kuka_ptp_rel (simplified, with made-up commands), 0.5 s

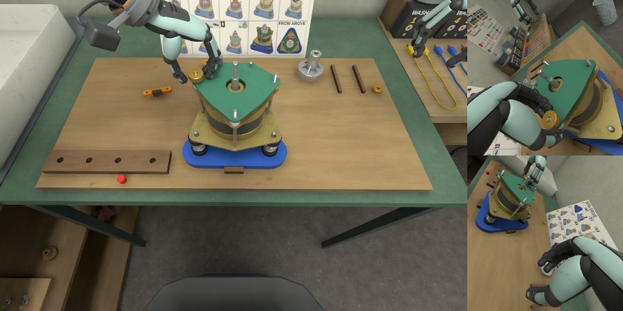R joints 55 79 -4 106 -110 107 132, 496 -302 1026, 1 0 -100, 59 81 0, 33, tips 12 17 104, 20 62 105, 5 62 105. L joints 111 67 -77 111 123 -63 18, 501 64 984, 0 2 -100, -39 92 2, 28, tips 14 -19 104, 20 -60 105, 5 -59 105. Torso joints 148. Base. Head 0 46. Camera 202 0 1240, 49 0 -87, 0 -100 0

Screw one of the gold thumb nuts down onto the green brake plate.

R: PTP_REL {A1 0.07, A2 -0.03, A3 -0.08, A4 -0.03, A5 -0.03, A6 0.01, A7 0.00}
R: GRIP(32.7)
L: PTP_REL {A1 21.64, A2 -9.43, A3 -19.49, A4 8.29, A5 -17.53, A6 -21.75, A7 93.88}
L: GRIP(27.6)
L: SET_index({index_x 0.0, index_y 1.9, index_z 0.0})
